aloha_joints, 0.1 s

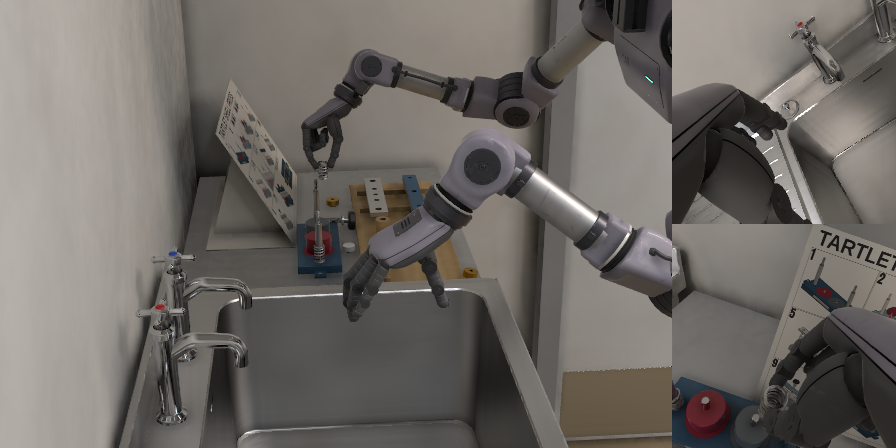R joints 25 31 83 46 -73 7, 597 -421 181, -1 34 -94, 100 -6 -3, 8, tips 14 30 124, 22 60 125, 5 44 63, -12 42 56, -28 40 51. L joints 17 41 115 38 -89 16, 520 424 293, 0 0 -100, -100 0 0, 96, tips 15 12 123, 26 -105 124, 5 -106 125, -16 -106 122, -40 -102 103. Torso joints 588. Base. Camera 634 1608 923, -3 -92 -40, -100 4 -3
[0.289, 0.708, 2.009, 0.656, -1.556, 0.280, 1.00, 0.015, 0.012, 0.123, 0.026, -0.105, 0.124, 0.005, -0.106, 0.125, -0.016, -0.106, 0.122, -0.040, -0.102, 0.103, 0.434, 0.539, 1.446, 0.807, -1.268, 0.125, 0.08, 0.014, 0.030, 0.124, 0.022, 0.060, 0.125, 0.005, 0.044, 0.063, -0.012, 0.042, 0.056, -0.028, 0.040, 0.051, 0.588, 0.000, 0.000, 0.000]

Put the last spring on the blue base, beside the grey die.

[0.290, 0.708, 2.009, 0.656, -1.557, 0.279, 1.00, 0.015, 0.012, 0.123, 0.026, -0.105, 0.124, 0.005, -0.106, 0.125, -0.016, -0.106, 0.122, -0.040, -0.102, 0.103, 0.491, 0.565, 1.353, 0.792, -1.237, 0.149, 0.00, 0.017, 0.040, 0.121, 0.021, 0.050, 0.122, 0.005, 0.044, 0.063, -0.012, 0.042, 0.055, -0.027, 0.040, 0.051, 0.588, 0.000, 0.000, 0.000]
